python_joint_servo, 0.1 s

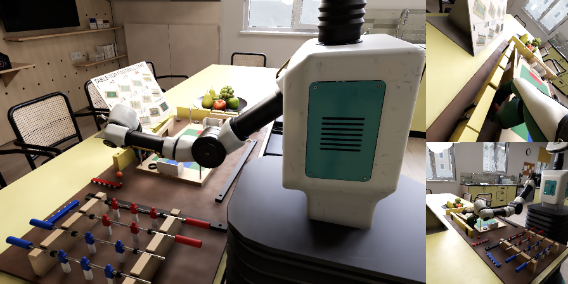R joints 49 -4 53 -41 -97 89, 603 -295 775, 0 0 -100, 0 -100 0, 17, tips 15 30 125, 24 61 126, 7 62 126, -10 40 66, -22 40 60. Torso joints 266. Base. Camera 79 496 1286, 27 -85 -45, -95 -30 0
arm.servo_j([0.851, -0.078, 0.927, -0.712, -1.685, 1.548])
arm.gripper.move(0.017)
arm.move_thumb(0.015, 0.030, 0.125)
arm.move_index(0.024, 0.061, 0.126)
arm.move_middle(0.007, 0.062, 0.126)
arm.move_ring(-0.010, 0.040, 0.066)
arm.move_little(-0.022, 0.040, 0.060)
torso.move(0.266)
base.move(0.000, 0.000, 0.000)

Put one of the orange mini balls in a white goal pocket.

arm.servo_j([0.851, -0.078, 0.926, -0.712, -1.684, 1.548])
arm.gripper.move(0.002)
arm.move_thumb(0.016, 0.039, 0.122)
arm.move_index(0.023, 0.059, 0.125)
arm.move_middle(0.007, 0.059, 0.124)
arm.move_ring(-0.010, 0.040, 0.064)
arm.move_little(-0.021, 0.040, 0.058)
